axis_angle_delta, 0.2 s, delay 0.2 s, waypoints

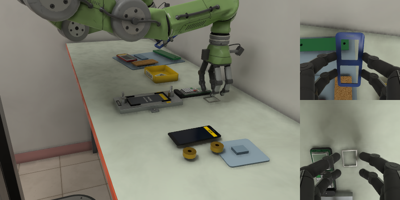R 595 -112 38, 0 0 -100, 0 -100 0, 35, tips 18 -25 146, 18 25 146, -18 26 146, -18 -26 147. L 602 316 115, 52 12 -85, 13 -99 -6, 41, tips 19 27 146, 18 -30 146, -18 -29 146, -18 28 146. Base. Camera 126 -784 353, 32 85 -41, 94 -34 1

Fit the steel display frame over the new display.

right position: -0.2 0.1 -1.6; rotation: 0.58 -0.81 0.03 0.8; gripper: 3.5; thumb: 0.0 0.0 0.0; index: 0.0 0.1 0.0; middle: 0.0 0.0 0.0; ring: 0.0 0.0 0.0
left position: 0.0 0.0 0.0; rotation: 0.19 0.97 0.12 0.4; gripper: 2.7; thumb: 0.0 -2.8 -1.1; index: -0.1 4.1 -1.8; middle: -0.1 4.1 -1.9; ring: -0.1 -3.8 -1.7
base: 0.0 0.0 0.0
